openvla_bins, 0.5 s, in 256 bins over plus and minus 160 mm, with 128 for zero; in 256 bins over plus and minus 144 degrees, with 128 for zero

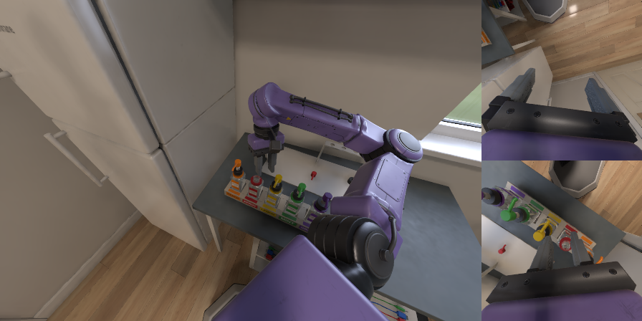R 78 27 519, 6 82 57, -95 22 -21, 34. L -400 62 100, 0 69 72, -79 44 -43, 94. Base. Head -38 46. Camera 649, 0 -69 -72

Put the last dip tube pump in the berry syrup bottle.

129 128 128 128 128 128 91 129 127 129 128 128 128 255 128 128 130 128 128
